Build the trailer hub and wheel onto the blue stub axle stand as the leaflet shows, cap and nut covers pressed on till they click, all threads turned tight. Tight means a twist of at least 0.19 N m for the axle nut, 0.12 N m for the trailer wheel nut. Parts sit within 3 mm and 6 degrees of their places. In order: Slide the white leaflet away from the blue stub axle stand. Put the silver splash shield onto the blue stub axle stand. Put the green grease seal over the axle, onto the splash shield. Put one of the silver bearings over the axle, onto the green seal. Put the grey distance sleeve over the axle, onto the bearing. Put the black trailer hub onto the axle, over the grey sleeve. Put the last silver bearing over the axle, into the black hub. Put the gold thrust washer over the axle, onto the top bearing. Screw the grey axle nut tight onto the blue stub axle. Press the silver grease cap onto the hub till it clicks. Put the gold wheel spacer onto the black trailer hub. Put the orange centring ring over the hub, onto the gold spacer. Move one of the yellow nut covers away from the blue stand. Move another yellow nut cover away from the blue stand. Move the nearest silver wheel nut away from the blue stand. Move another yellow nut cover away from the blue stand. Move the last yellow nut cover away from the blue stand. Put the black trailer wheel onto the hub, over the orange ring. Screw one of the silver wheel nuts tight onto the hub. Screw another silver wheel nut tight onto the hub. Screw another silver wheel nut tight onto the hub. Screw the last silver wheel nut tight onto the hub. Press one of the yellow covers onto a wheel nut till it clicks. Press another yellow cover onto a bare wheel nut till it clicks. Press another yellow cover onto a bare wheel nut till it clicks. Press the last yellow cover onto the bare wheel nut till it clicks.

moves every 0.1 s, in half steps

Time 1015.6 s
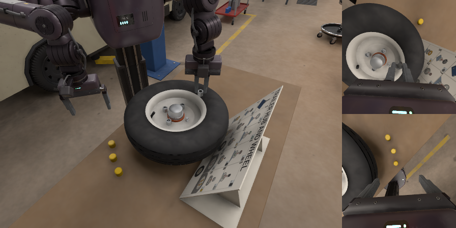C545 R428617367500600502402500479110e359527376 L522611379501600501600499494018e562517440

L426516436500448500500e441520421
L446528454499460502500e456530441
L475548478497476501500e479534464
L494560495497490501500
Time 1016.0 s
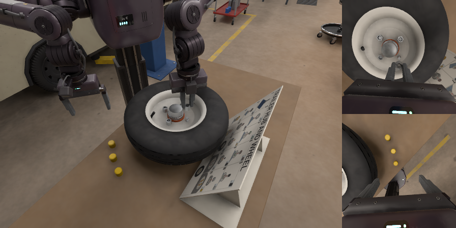C545 R428617367500600502402500479110e359527376 L512619370500600501598499519018e553522427

L501558503
L503546503e501536487
L501524503e501524492
hold
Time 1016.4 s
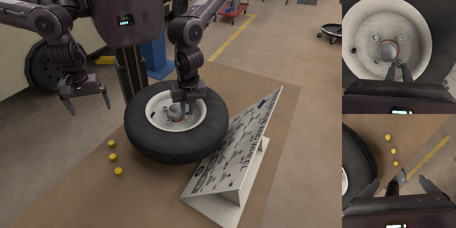C545 R428617367500600502402500479110e359527377 L512627370500600501598500520018e553529425

L501498503
hold
hold
hold
L503500503
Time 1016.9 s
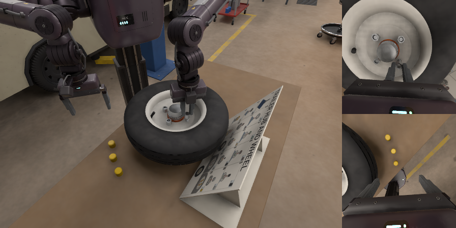C545 R428617367500600502402500479110e359527376 L512627370500600501598500520018e553529425

L505500504
hold
L500498504
hold
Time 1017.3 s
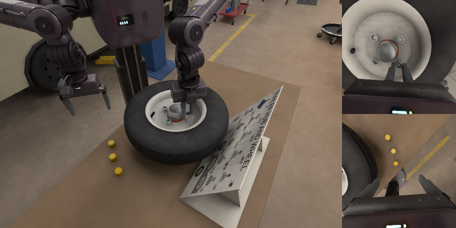C545 R428617367500600502402500479110e359527376 L513628370500600501598500520018e554529425

hold
L499502502
L499506502
L499512502
